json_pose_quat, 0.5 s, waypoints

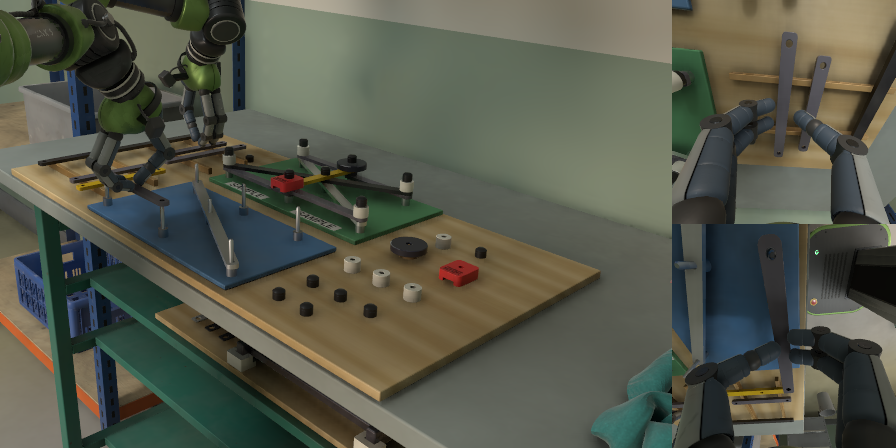R 342 -38 73, 0 10 -100, -100 -1 0, 7, tips 0 -12 128, 12 12 131, -12 12 131. L 600 167 64, 0 0 -100, 0 100 0, 21, tips 0 19 145, 12 -18 147, -12 -18 147. Base. Camera -155 -964 429, 65 66 -37, 72 -69 4
{"right": {"position": [0.342, -0.038, 0.073], "rotation": [0.034, -0.709, 0.704, 0.034], "gripper": 0.007, "thumb": [0.000, -0.012, 0.128], "index": [0.012, 0.012, 0.131], "middle": [-0.012, 0.012, 0.131]}, "left": {"position": [0.600, 0.167, 0.064], "rotation": [0.001, 0.001, 1.000, 0.001], "gripper": 0.021, "thumb": [0.000, 0.019, 0.145], "index": [0.012, -0.018, 0.147], "middle": [-0.012, -0.018, 0.147]}, "base": [0.000, 0.000, 0.000]}

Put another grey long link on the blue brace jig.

{"right": {"position": [0.342, -0.038, 0.069], "rotation": [0.035, -0.706, 0.706, 0.032], "gripper": 0.000, "thumb": [0.000, 0.002, 0.119], "index": [0.012, 0.001, 0.125], "middle": [-0.012, 0.000, 0.124]}, "left": {"position": [0.599, 0.167, 0.064], "gripper": 0.020}}
